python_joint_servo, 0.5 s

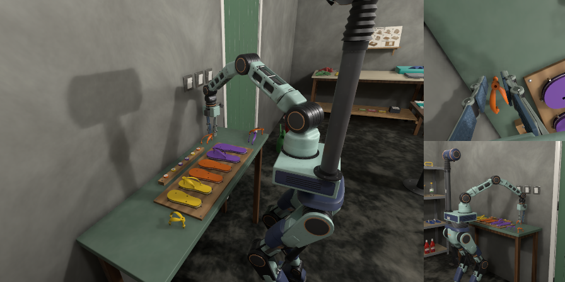R joints 26 55 1 69 0 56 76, 594 -271 43, 1 0 -100, -98 21 0, 30. Torso joints 346. Base. Camera -40 858 612, 44 -78 -44, -88 -47 -6
arm.servo_j([0.458, 0.959, 0.012, 1.196, -0.003, 0.984, 1.329])
arm.gripper.move(0.030)
torso.move(0.346)
base.move(0.000, 0.000, 0.000)

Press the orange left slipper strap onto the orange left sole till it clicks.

arm.servo_j([0.458, 0.963, 0.011, 1.195, -0.003, 0.980, 1.329])
arm.gripper.move(0.000)
